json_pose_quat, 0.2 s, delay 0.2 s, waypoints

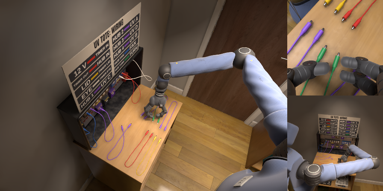R 700 -221 25, -20 31 -93, 64 76 11, 19, tips 0 -22 158, 15 20 160, -15 20 160. Base. Camera 311 341 1132, 41 -45 -79, -68 -73 7
{"arm": {"position": [0.700, -0.221, 0.025], "rotation": [0.151, -0.327, -0.926, -0.115], "gripper": 0.019, "thumb": [0.000, -0.022, 0.158], "index": [0.015, 0.020, 0.160], "middle": [-0.015, 0.020, 0.160]}, "base": [0.000, 0.000, 0.000]}

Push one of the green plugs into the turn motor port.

{"arm": {"position": [0.701, -0.222, 0.018], "gripper": 0.020, "thumb": [0.000, -0.023, 0.159], "middle": [-0.015, 0.021, 0.160]}}
